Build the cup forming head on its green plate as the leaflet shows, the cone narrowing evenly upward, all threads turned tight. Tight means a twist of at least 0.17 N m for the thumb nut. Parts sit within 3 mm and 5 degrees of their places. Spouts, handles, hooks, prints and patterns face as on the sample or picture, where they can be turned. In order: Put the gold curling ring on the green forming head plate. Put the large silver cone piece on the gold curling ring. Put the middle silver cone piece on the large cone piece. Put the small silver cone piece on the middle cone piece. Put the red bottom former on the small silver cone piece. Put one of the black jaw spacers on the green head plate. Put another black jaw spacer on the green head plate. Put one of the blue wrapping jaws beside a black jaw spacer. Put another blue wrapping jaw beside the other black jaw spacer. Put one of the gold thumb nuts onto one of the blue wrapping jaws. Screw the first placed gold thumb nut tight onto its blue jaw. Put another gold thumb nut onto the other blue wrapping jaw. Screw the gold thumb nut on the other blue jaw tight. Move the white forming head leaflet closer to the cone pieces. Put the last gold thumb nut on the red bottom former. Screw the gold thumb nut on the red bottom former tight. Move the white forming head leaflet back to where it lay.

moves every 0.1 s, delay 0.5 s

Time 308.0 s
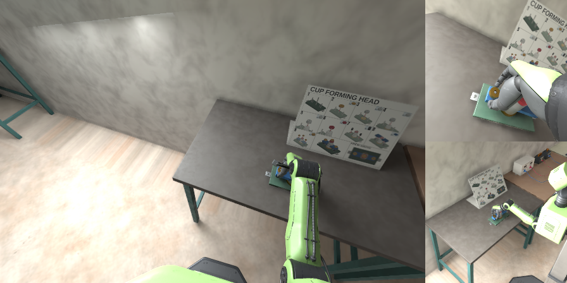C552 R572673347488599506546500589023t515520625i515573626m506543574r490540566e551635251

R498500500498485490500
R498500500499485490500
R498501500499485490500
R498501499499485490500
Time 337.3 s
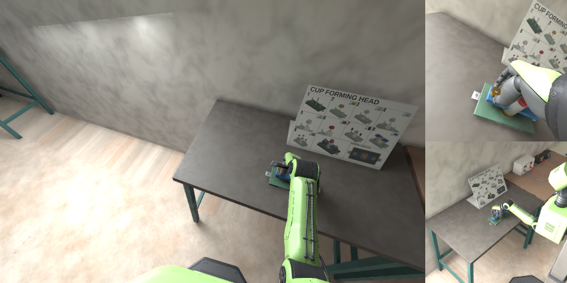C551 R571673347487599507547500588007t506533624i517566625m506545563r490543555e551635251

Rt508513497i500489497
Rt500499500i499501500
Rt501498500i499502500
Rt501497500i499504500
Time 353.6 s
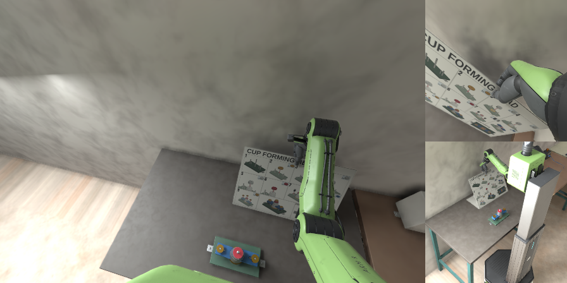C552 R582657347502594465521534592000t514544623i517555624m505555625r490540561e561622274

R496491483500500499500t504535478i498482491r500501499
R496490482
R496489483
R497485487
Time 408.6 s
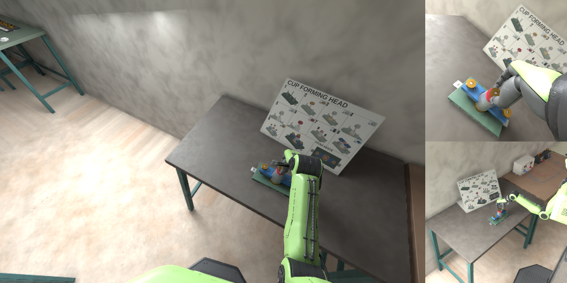C552 R570667346492600503539500592011t513529624i516564625m507545562r490543556e551635251

hold
R500499500501502501500
R500500499502505503500
R500500499503508505500
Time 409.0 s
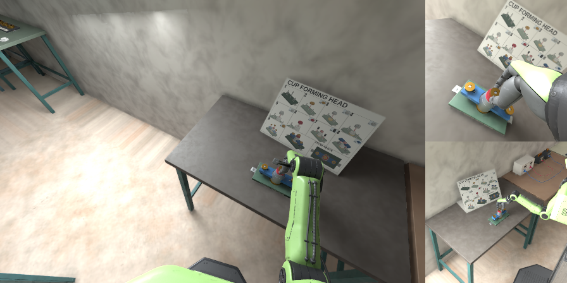C552 R570667346487599507546500589011t514529624i515564625m507545562r490543556e551636250

R501500499504511507500
R501500498506513509500
R501500498507514509500
R501500498507513509500t510541479
R501500498507511508500
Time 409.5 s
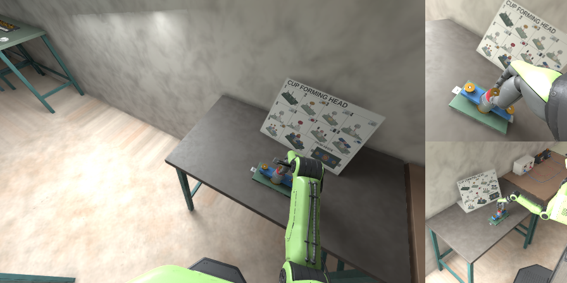C552 R570667346485598509550500586010t514529624i515564625m507545562r490543556e551636249

R500500498506509506500
R500500499504506504500
R500500499502503502500
hold
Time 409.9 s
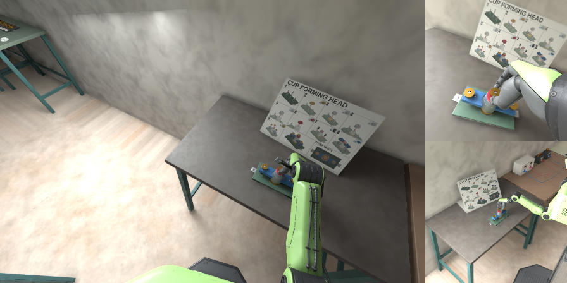C552 R570667345477595519563500577010t513529624i515564625m507545562r490543556e551637246

hold
Rt508531487i506467485
Rt503511497i502488497
Rt500499500i500501500
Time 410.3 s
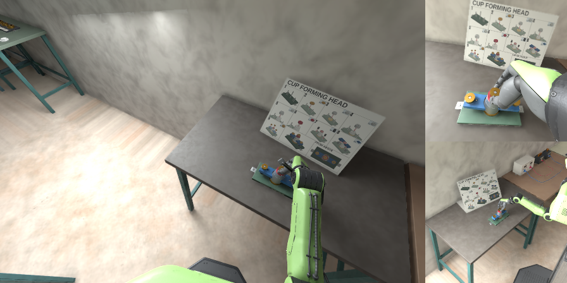C552 R570667345471591530573500568010t514529624i515564625m507545562r490543556e551638242

R499499500t500498500i500502500
Rt500497500i500503500
Rt500496500i500503500
Rt501493500i500507499m500499505r500498504
Ri500505499m500499506r500499505
R500500500i500503500m500500506r500499505
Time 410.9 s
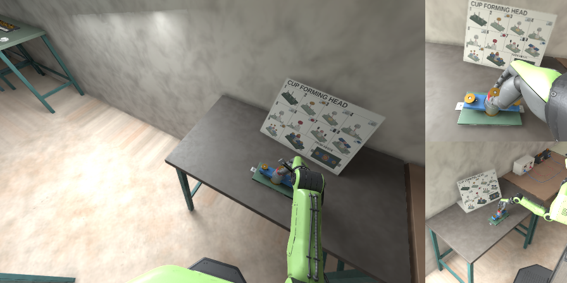C552 R570667345471591531573500568012t514528624i516566626m507545562r490543556e551638242

Rt500499500m499500506r500499506
Rm499499505
Rm500499504r500499504
Rm500500502
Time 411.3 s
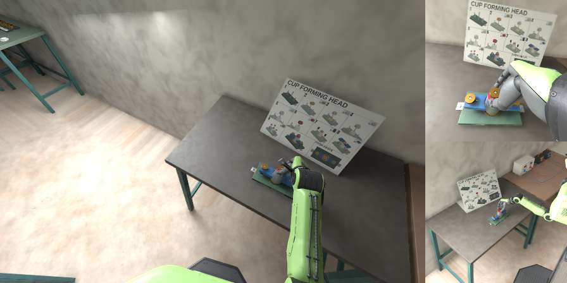C552 R570667345471591531573500568021t515522624i515572625m507545565r490542558e551638242

hold
Rm500500501
hold
R500500500499498499500
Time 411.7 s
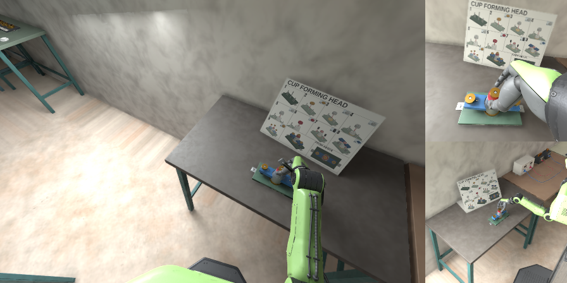C552 R570667345471591531573500568024t515520624i515574626m506544572r490541565e551638242

R500500501497496497500
R499499501495494496500
R499499502494492494500
R499499502494489493500
R499500502493488492500
R499500502493487491500
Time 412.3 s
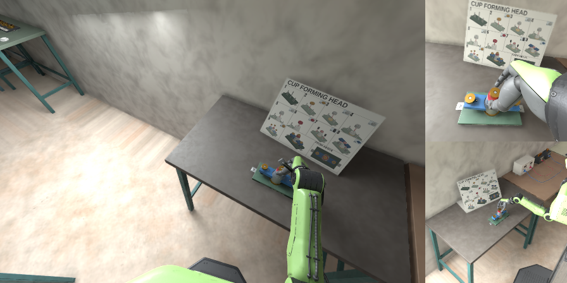C552 R570667345472591530573500569024t515520624i515574626m506544574r490540566e551638242

R499499502494486491500
R498499501495486491500
R498499501495486491500
R498500501495485491500
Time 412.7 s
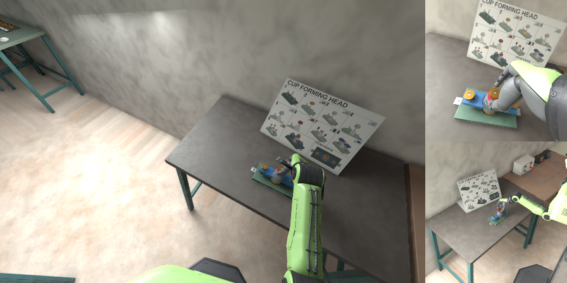C552 R570667345477596518563500578024t515520624i515574626m506544574r490540566e551636247

R498500501496485491500
R498500501497486491500
R498500500498486491500
R498500500498487492500
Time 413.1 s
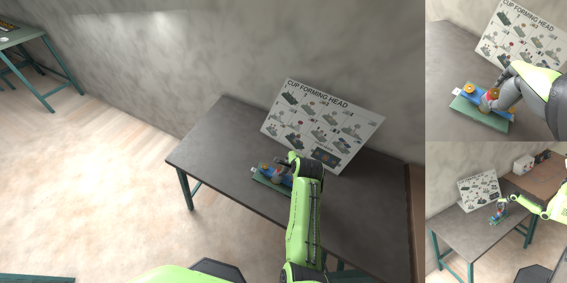C552 R570667346488599507546500589024t515520624i515574626m506544574r490540566e551635251

R499500500498489493500
R499500500499492495500
R499500500500494496500
hold
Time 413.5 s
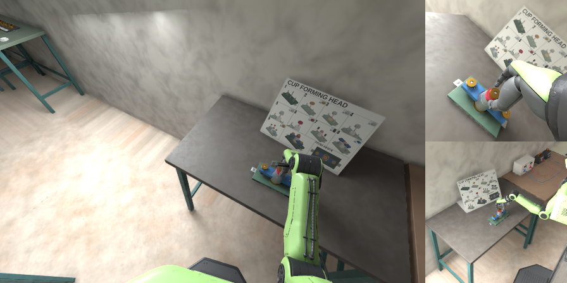C552 R570667346500600500527500596024t515520624i515574626m506544574r490540566e550635252

hold
hold
Rt500504501i499495500
hold
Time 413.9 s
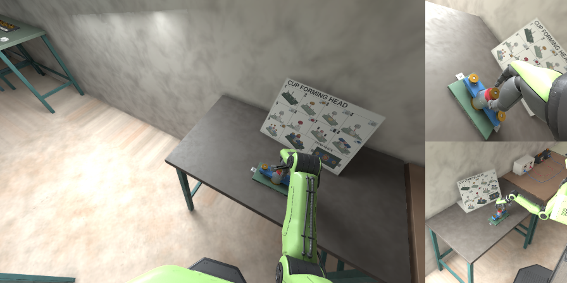C552 R570667346510600499513500599024t515520624i515574626m506544574r490540566e549635253

Rt500504500i500494500
Rt500505500i500494500
Rt500505500i500494500
Rt500504500i500493500
Rt500501499i500496499
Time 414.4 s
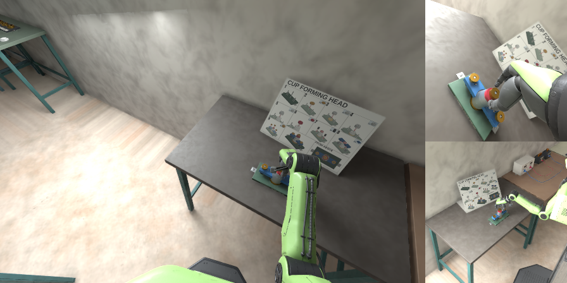C552 R570667346511599499511500599021t515522624i515571626m506544574r490540566e549635253

Rt501517495i503481494m500500498r500500498
Rt503533487i506467485m500500497r500500497
Rt505543479i509458476m500500497r500500497
Rm500500497r500500497
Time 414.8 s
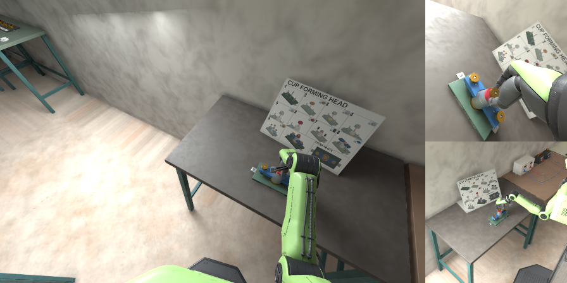C552 R570667346511599499511500599013t515526625i515566626m506544574r490540566e549635253

Rt505542479m500500497r500500497
Ri509458476m500500497r500500497
Rm500500497r500500497
hold
R500500500500501501500m500500497r500501497
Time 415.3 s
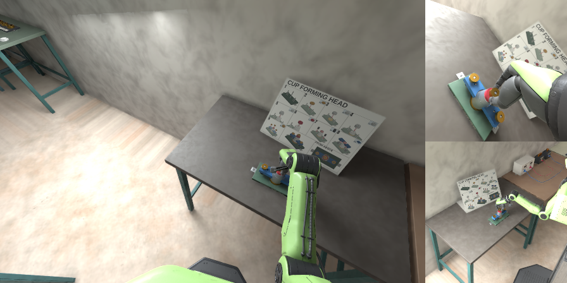C552 R570667346511599499511500599010t516529624i515564626m506544571r490540563e549635252

R500500500500503502500
R500500500500506504500m500500497
R501500500501509506500r500501499
R501500500501511507500
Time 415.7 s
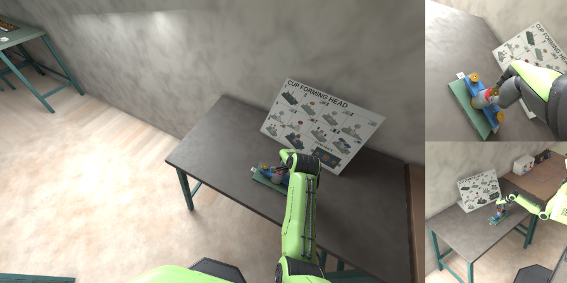C552 R570667346511599499511500599010t516529624i515564626m507544568r490540560e549635252

R501500500502513509500m500501499r500501499
R502500500503515509500
R502500499504515510500
R502500499504514509500
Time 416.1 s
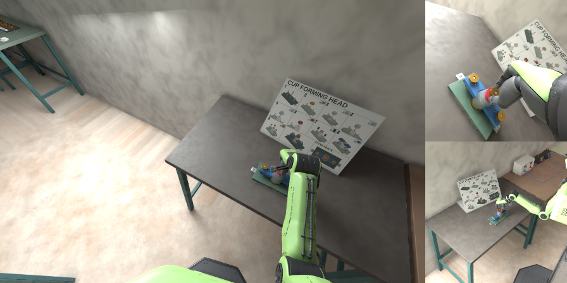C552 R570667346507600499517500599010t515529624i515564626m507544564r490541557e549635253

R502500499503513508500
R502500499503510506500t513541480r500501500
R502500499502507504500
R502500499502505503500t515541479
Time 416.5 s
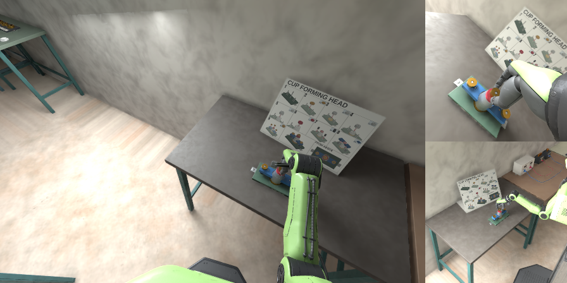C552 R570667346494600502535500594010t511529624i516564626m507545563r490542556e550635251

hold
hold
Rt515541479
hold
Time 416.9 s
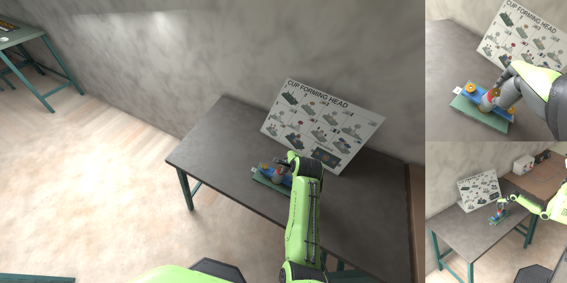C552 R570667346485598509550500587009t508530623i516564626m507545563r490543556e551636249

hold
hold
hold
R501500499t514541479
